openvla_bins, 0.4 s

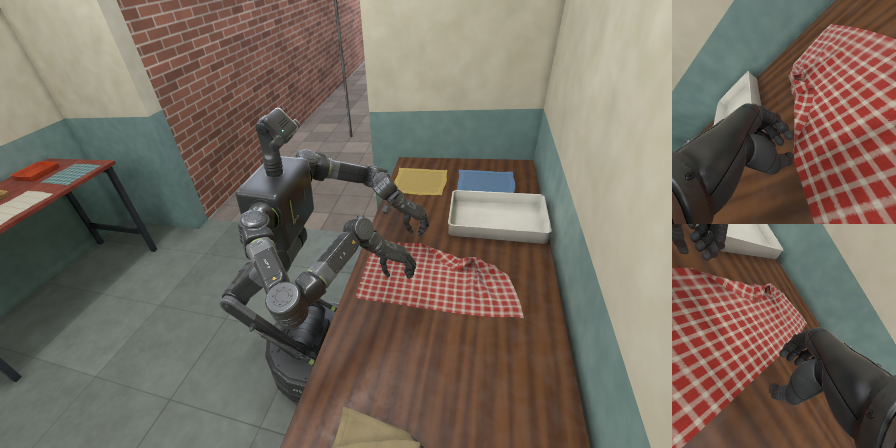R 199 157 1188, 16 85 51, 99 -17 -2, 47, tips 15 16 125, 21 78 126, 4 79 125, -13 79 122, -27 81 109. L 309 30 1407, 17 77 61, -95 -3 31, 17, tips 12 -30 125, 24 -63 125, 4 -62 126, -13 -62 122, -28 -65 109. Base. Camera 986, -13 -80 -58

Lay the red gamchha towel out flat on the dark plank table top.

108 138 155 131 146 140 121 128 127 128 128 128 128 128 127 128 128 127 127 128 128 128 98 125 155 135 153 143 76 129 132 128 126 123 128 128 124 128 128 124 128 128 124 128 128 128 128
